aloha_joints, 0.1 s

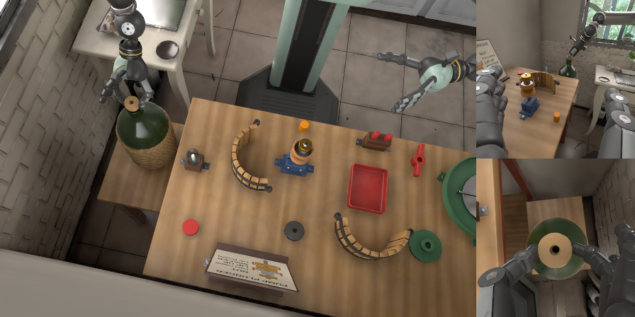R joints 117 100 -121 118 -58 -17 -165, 479 -511 114, 52 -4 -86, -5 -100 1, 36, tips 0 -28 144, 23 80 144, 0 26 146, -23 80 144. L joints -34 49 39 139 -48 35 145, 364 184 281, 33 -94 -7, -94 -33 -3, 126, tips 0 76 145, 23 -74 147, 0 -74 147, -23 -74 147. Torso joints 709. Camera 950 -135 1089, -34 -3 -94, -19 98 3
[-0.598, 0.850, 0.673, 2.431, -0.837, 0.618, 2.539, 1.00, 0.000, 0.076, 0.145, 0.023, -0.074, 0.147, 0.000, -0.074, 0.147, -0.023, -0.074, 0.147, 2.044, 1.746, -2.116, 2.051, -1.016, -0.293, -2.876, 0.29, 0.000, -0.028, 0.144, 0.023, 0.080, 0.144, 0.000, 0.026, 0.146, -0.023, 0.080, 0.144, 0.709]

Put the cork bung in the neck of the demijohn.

[-0.598, 0.850, 0.672, 2.431, -0.837, 0.618, 2.539, 1.00, 0.000, 0.076, 0.145, 0.023, -0.074, 0.147, 0.000, -0.074, 0.147, -0.023, -0.074, 0.147, 2.031, 1.747, -2.128, 2.046, -0.989, -0.298, -2.887, 0.17, 0.000, -0.008, 0.137, 0.023, 0.080, 0.145, 0.000, -0.005, 0.133, -0.023, 0.080, 0.145, 0.709]
